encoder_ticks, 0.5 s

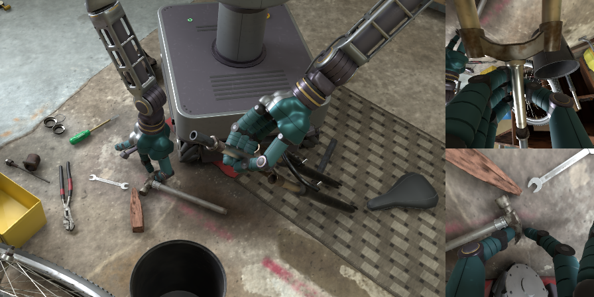R joints 72 118 22 59 46 -28 15, 323 -355 32, 1 0 -100, -85 -53 0, 21, tips 0 -26 232, 37 162 209, 0 23 234, -37 164 207. L joints 26 96 21 87 126 4 31, 610 -146 402, 17 -66 -73, 98 15 10, 0, tips 0 10 230, 37 -6 235, 0 -12 235, -37 -1 232. Torso joints 16. Camera 1372 -421 1402, -62 18 -76, 20 98 7
2870,3390,2298,2720,2573,1727,2224,21,0,-26,232,37,162,209,0,23,234,-37,164,207,2345,3143,2285,3037,3477,2093,2396,0,0,10,230,37,-6,235,0,-12,235,-37,-1,232,16

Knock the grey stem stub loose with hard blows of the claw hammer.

2870,3390,2298,2720,2573,1728,2224,12,0,-27,232,37,164,207,0,13,235,-37,164,207,2337,3134,2278,3044,3483,2098,2399,0,0,-6,222,37,3,231,0,0,230,-37,5,229,16
